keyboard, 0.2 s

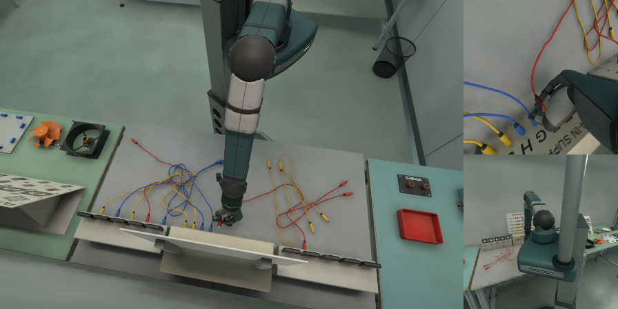R -59 893 162, -66 66 -36, 73 68 -8, 1, tips 19 34 107, 19 56 108, 7 45 62. Base. Camera 943, -1 90 44, 100 1 0

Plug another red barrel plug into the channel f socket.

> f5 s7 q1 x1 thumb -1 -6 4 index -2 6 4
